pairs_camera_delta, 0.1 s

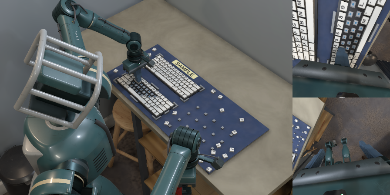R 116 249 1280, 7 68 73, -5 73 -68, 110. L -35 -82 1957, 8 69 72, -79 49 -38, 0. Base. Camera 1395, -7 -69 -72

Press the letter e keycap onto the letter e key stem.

L: position x=+1 y=+5 z=+4 grip=+1 | base forward=+0 left=+0 turn_left=+0.0
